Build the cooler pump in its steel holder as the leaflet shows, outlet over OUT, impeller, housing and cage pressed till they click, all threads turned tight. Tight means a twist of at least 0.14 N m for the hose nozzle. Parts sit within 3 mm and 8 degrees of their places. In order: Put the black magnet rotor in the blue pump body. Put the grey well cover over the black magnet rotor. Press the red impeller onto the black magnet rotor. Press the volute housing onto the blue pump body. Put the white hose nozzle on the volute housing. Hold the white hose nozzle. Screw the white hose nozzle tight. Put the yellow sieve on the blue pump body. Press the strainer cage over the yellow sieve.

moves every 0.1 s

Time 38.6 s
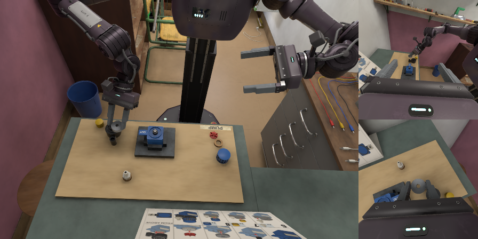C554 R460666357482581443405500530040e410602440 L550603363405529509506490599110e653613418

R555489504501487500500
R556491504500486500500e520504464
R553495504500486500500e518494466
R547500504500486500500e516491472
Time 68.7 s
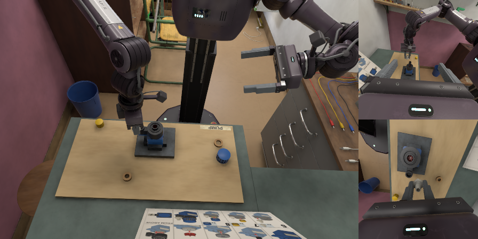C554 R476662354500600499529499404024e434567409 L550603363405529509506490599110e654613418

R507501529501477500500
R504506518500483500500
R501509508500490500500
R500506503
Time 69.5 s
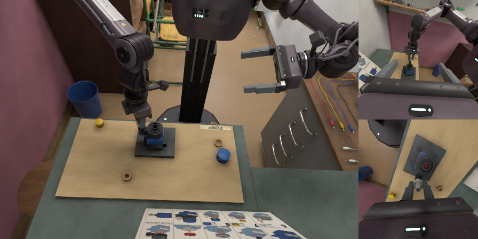C554 R478665360500600500550500413024e431567411 L550603363405529509506490599110e653613418

R500502501
R500504501
R500505501
R500505501
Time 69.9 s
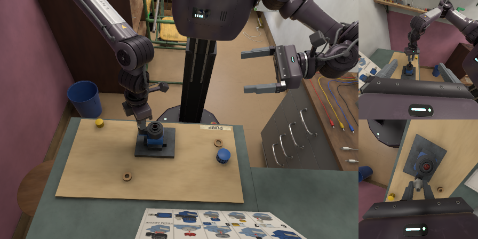C554 R478667360500600500550500413024e431568411 L550603363405529509506490599110e653613418

R499505501
R499504501500504500500
R500502501500522500500
R500502501500543500500
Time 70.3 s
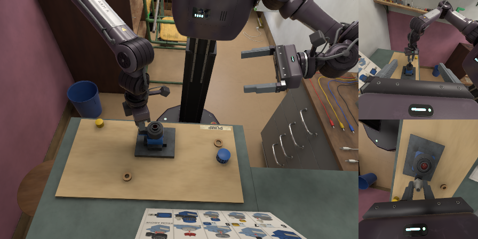C554 R478668360500600500528500404024e431569410 L550603363405529509506490599110e653613418

R500502501500552500500
R500502502500554500500
R500502502500554500500e499508498
R500502502500554500500
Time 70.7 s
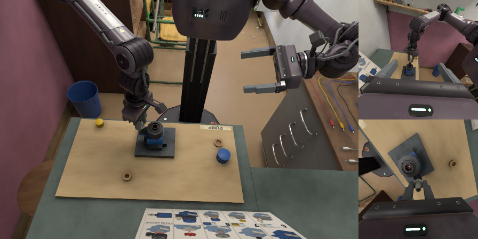C554 R478668360500600500450500413024e430573410 L550603363405529509506490599110e653613418

R500502502500554500500e500507498
R500502502500555500500e502501498
R500502502500555500500
R500501502500554500500e500503499
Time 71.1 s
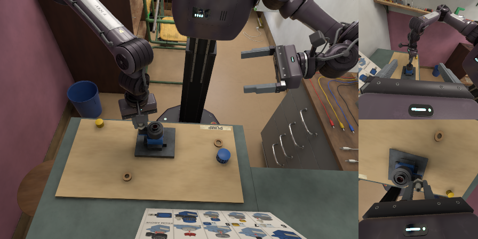C554 R478668359500600500403500478024e429575410 L550603363405529509506490599110e654613418

R500501502500554500500e503498498
R500501502500554500500
R500501502500554500500e502501498
R501501502500555500500e503497498
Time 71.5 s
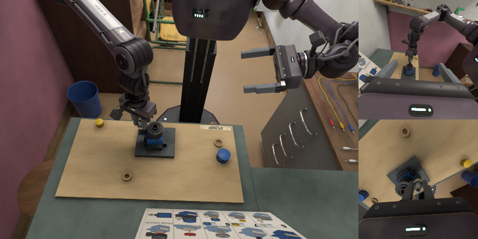C554 R478668359500600500417500555024e429575410 L550603363405529509506490599110e654613418

R501501502500555500500
R501501502500554500500e501502498
R501501502500554499500e503498498
R501501502500554500500
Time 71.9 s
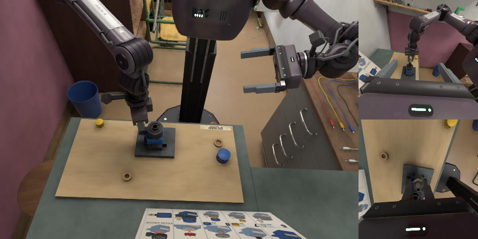C554 R477668360500600500484500599024e429574410 L550603363405529509506490599110e653613418

R501501502500554500500e501504498
R501501502500554499500e503499498
R501500501500554499500
R501500501500554500500e502500498
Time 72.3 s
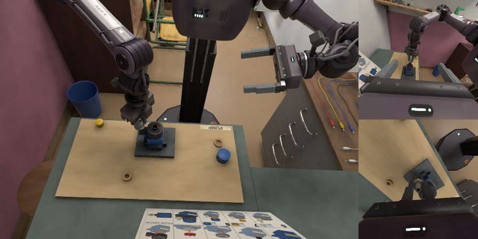C554 R477668360500600500561500579024e429575410 L550603363405529509506490599110e653613418

R501500501500554500500e502499498
R501500501499554500500
R501500501499554499500e500500500
R500500501500550499510
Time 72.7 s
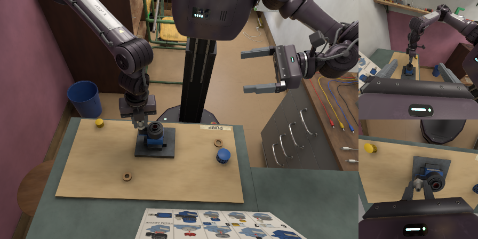C554 R478668360500600500599500510024e429574410 L550603363405529509506490599110e653613418

R500500501500531500500
hold
hold
R500499502500496500500e502496499
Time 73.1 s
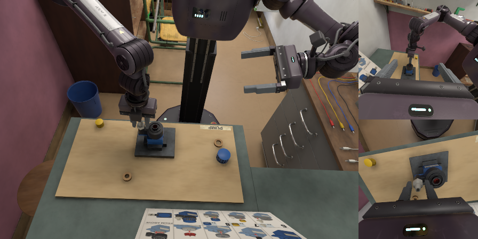C554 R478669360500600500600500493034e429575410 L550603363405529509506490599110e654613418

R500499502500477500500e504494498
R500499501500456500500
R500500501500447500500e505492498
R500499501500446500500
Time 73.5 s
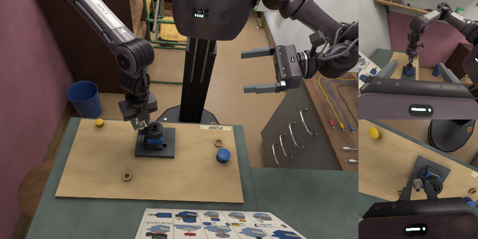C554 R478669360500600500584500555034e430572410 L550603363405529509506490599110e654613418

R499499501500445500500e505490499
R499500502500445500500
R500499501500445500500
R500499501500445500500
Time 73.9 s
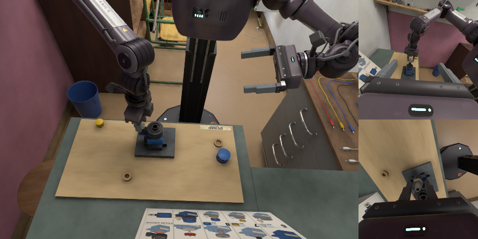C554 R478669360500600500515500599034e432568410 L550603363405529509506490599110e654613418

R500499501500445500500e503498498
R499500502500446500500e500502499
R499500501500445500500
R499500501500445500500e502500498
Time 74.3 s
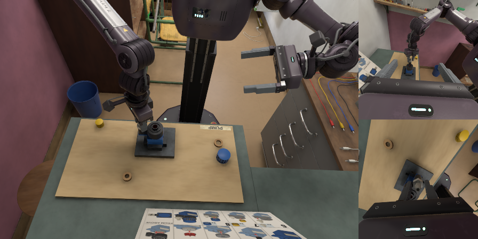C554 R478669360500600500436500577034e432567410 L550603363405529509506490599110e654613418

R500499501499445500500e499504499
R500499501500445500500
R499499502500446500500e502502498
R500499501500445500500
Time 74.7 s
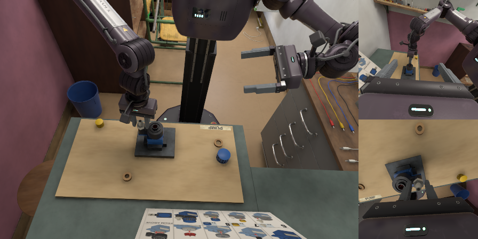C554 R478669360500600500400500505034e432568410 L550603363405529509506490599110e654613418

R500500501500445500500e500502499
R499499501500445500500
R499500501500445500500
R500499501500449500500e499503499
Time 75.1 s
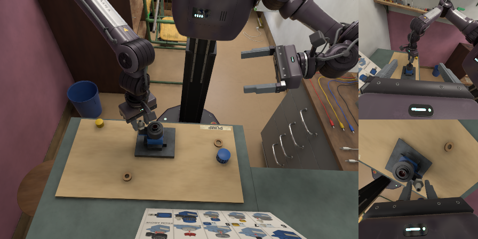C554 R478669360500600500429500429034e433567410 L550603363405529509506490599110e654613418

R500499501500469499500
R499500501500489500500
hold
R500499502500500500497
hold
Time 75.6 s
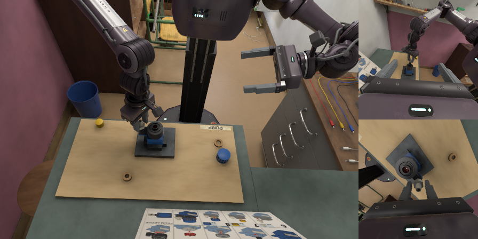C554 R478669360500600500444500417034e432568410 L550603363405529509506490599110e654613418

hold
hold
R499500501500501500497
hold
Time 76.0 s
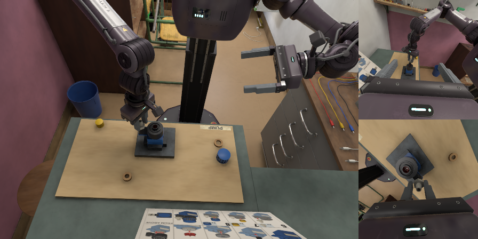C554 R478669360500600500443500418028e432568410 L550603363405529509506490599110e654613418

R500499501500500500497
R500499501
R500499501500500500497
hold
R500500501500504500497
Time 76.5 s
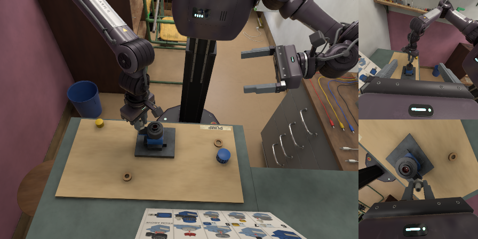C554 R478669360500600500443500418025e432568410 L550603363405529509506490599110e654613418

R500500501499523500500
R500500501499543500500
R500500502500553499500
R500500502500555499500
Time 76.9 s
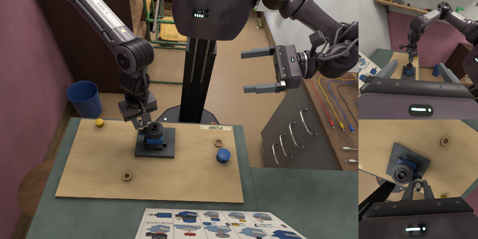C554 R478669360500600500409500459025e430572410 L550603363405529509506490599110e654613418

R500500501500555500500
R500500501500555500500e501507497
R501500502500555500500e502500498
R501500501500555500500e503498498
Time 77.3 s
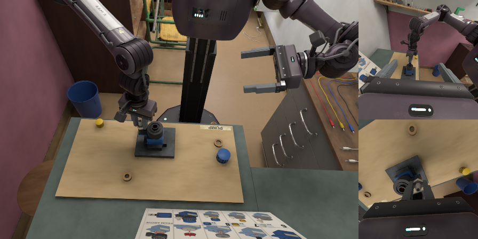C554 R478669360500600500409500541025e429574410 L550603363405529509506490599110e654613418

R501500501500555500500
R501500501500555500500e501502498
R501500502500555499500e503498498
R501500502500555500500
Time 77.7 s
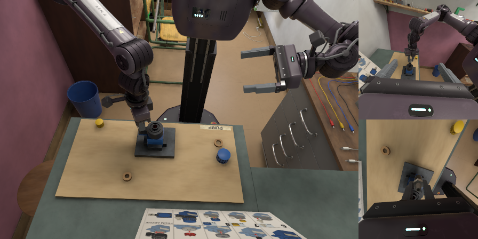C554 R478669360500600500470500595025e429574410 L550603363405529509506490599110e653613418

R501500501500555500500e502500498
R501500501500554500500
R501500501500555500500e501504498
R500500501500555499500e502498499
